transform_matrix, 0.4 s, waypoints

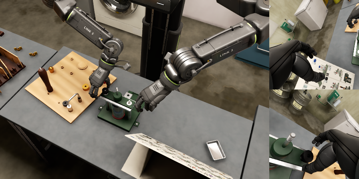R 499 -29 173, 0 0 -100, 96 -27 0, 60, tips 13 3 105, 20 75 106, 6 76 105, -8 33 55, -18 34 50. L 558 204 321, 0 0 -100, -76 64 0, 50, tips 12 -8 104, 20 -70 106, 5 -71 105, -8 -34 56, -18 -33 50. Base. Camera 964 340 985, -53 -25 -81, -45 89 2
right matrix: 0.265 0.964 -0.002 0.499 0.964 -0.265 -0.002 -0.029 -0.002 -0.002 -1.000 0.173; gripper: 0.060; thumb: 0.013 0.003 0.105; index: 0.020 0.075 0.106; middle: 0.006 0.076 0.105; ring: -0.008 0.033 0.055; little: -0.018 0.034 0.050
left matrix: -0.645 -0.764 -0.002 0.558 -0.764 0.645 0.001 0.204 0.000 0.003 -1.000 0.321; gripper: 0.050; thumb: 0.012 -0.008 0.104; index: 0.020 -0.070 0.106; middle: 0.005 -0.071 0.105; ring: -0.008 -0.034 0.056; little: -0.018 -0.033 0.050
base: 0.000 0.000 0.000

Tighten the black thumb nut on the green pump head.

right matrix: 0.265 0.964 -0.002 0.533 0.964 -0.265 -0.003 -0.017 -0.004 -0.001 -1.000 0.174; gripper: 0.050; thumb: 0.013 0.003 0.104; middle: 0.005 0.076 0.105; little: -0.018 0.033 0.051
left matrix: -0.645 -0.764 -0.002 0.558 -0.764 0.645 0.002 0.205 0.000 0.003 -1.000 0.321; thumb: 0.013 -0.008 0.104; middle: 0.005 -0.070 0.105; little: -0.017 -0.032 0.049
base: 0.000 0.000 0.001
